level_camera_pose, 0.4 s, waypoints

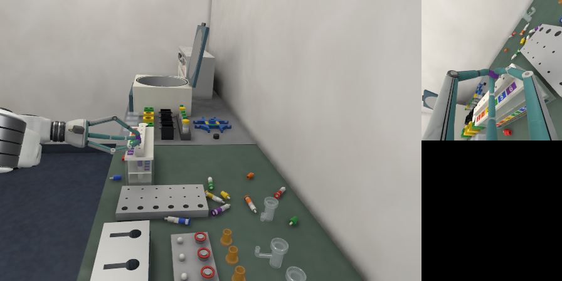R -212 365 809, 91 18 38, -17 98 -4, 14, tips 0 -12 197, 12 7 198, -11 7 198. Base. Camera 541, 3 40 91, 100 -8 0
R447591452591518538483598496014t500500500i500500500m500500500 B500500500

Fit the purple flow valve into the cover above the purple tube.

R448592453590524537477597493000t500508497i483492494m518492492 B500499500
